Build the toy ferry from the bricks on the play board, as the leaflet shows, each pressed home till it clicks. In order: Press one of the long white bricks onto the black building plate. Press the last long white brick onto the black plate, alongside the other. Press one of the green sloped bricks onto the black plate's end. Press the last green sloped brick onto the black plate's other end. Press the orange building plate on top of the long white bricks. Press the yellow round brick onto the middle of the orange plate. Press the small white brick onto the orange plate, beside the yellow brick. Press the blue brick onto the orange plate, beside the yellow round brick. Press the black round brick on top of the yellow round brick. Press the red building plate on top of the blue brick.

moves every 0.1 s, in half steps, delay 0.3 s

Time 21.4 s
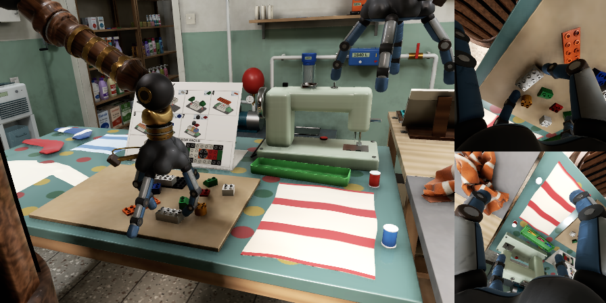C521 R584533436500600500413500550196t500390679i609500679m500609679r391500679e483471411 L459608438500600500408500539073t500546679i643500660m500454679r354500657e378477465

Lt500498500i503500497m500502500r501500500
L498496498i505500496r501500500
L500492498r499500499
L500486500t500497499i503500497m500504499e504490512
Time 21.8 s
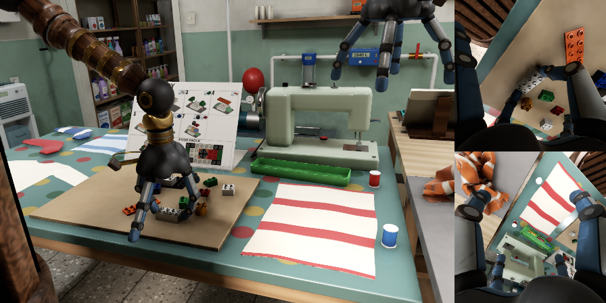C521 R584533436500600500413500550196t500390679i609500679m500609679r391500679e483471411 L459610438500600500408500539061t500540679i642500661m500459678r354500658e379478464

L498478508t500490496i498500502m500515494r502500502
L496470520t500484493i493500506m500524490r507500506
L492470540500498500500t500483493i492500506m500525489r508500506
L488474562i492500506r508500506
